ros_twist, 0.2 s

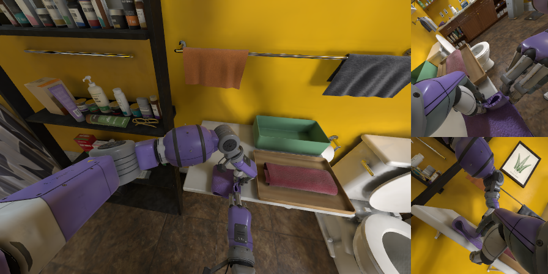R 359 -52 25, 69 0 -72, 72 0 69, 45, tips 15 17 124, 24 77 125, 6 77 125, -10 40 66. L 453 -75 34, 0 15 -99, 0 99 15, 0, tips 15 -36 126, 25 -50 126, 7 -51 126, -10 -43 56. Base. Head 9 45. Camera 174 13 533, 70 11 -70, 16 -99 0

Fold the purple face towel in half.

right_twist: {linear: {x: 0.000, y: 0.000, z: 0.000}, angular: {x: 0.00, y: 0.00, z: 0.00}}
right_gripper: {position: 0.045}
right_thumb: {thumb_x: 0.000, thumb_y: 0.000, thumb_z: 0.000}
right_index: {index_x: 0.000, index_y: 0.000, index_z: 0.000}
right_middle: {middle_x: 0.000, middle_y: 0.000, middle_z: 0.000}
right_ring: {ring_x: 0.000, ring_y: 0.000, ring_z: 0.000}
left_twist: {linear: {x: 0.002, y: -0.006, z: -0.011}, angular: {x: 0.10, y: -0.01, z: 0.00}}
left_gripper: {position: 0.000}
left_thumb: {thumb_x: 0.000, thumb_y: 0.000, thumb_z: 0.000}
left_index: {index_x: 0.000, index_y: 0.000, index_z: 0.000}
left_middle: {middle_x: 0.000, middle_y: 0.000, middle_z: 0.000}
left_ring: {ring_x: 0.000, ring_y: 0.000, ring_z: 0.000}
cmd_vel: {linear: {x: 0.000, y: 0.000}, angular: {z: 0.00}}
head: {pan: 0.00, tilt: 0.00}
